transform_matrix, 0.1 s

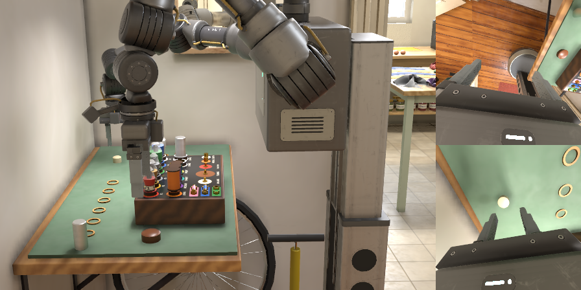R 585 -542 87, 0 0 -100, -100 1 0, 49. L 388 358 273, 0 0 -100, 0 -100 0, 110. Base. Camera 247 1381 644, 0 -96 -29, -100 1 -2
right matrix: -0.006 -1.000 -0.001 0.585 -1.000 0.006 0.002 -0.542 -0.002 0.001 -1.000 0.087; gripper: 0.049
left matrix: 1.000 0.000 0.001 0.388 0.000 -1.000 0.001 0.358 0.001 -0.001 -1.000 0.273; gripper: 0.110
base: 0.000 0.000 0.000

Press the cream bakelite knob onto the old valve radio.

right matrix: -0.005 -1.000 0.006 0.595 -1.000 0.005 -0.004 -0.553 0.004 -0.006 -1.000 0.062
left matrix: 1.000 0.000 0.000 0.388 0.000 -1.000 0.000 0.358 0.000 0.000 -1.000 0.273
